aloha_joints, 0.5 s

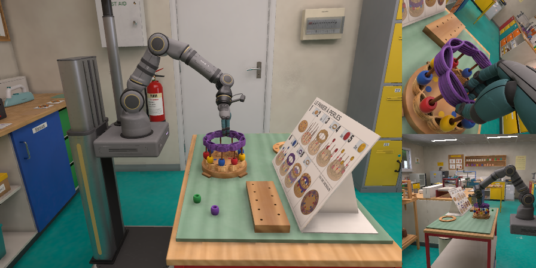R joints -13 25 -17 104 -40 62 116, 466 -130 135, 1 -7 -100, -11 -99 7, 7, tips 12 30 104, 20 51 105, 5 49 105. Torso joints 530. Base. Camera 438 -1157 495, -7 94 -33, 100 6 -3
[-0.220, 0.429, -0.289, 1.810, -0.696, 1.075, 2.027, 0.09, 0.012, 0.030, 0.104, 0.020, 0.051, 0.105, 0.005, 0.049, 0.105, 0.530, 0.000, 0.000, 0.000]

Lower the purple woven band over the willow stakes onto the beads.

[-0.224, 0.443, -0.287, 1.798, -0.690, 1.082, 2.037, 0.00, 0.013, 0.039, 0.101, 0.019, 0.046, 0.103, 0.004, 0.044, 0.102, 0.530, 0.000, 0.000, 0.000]
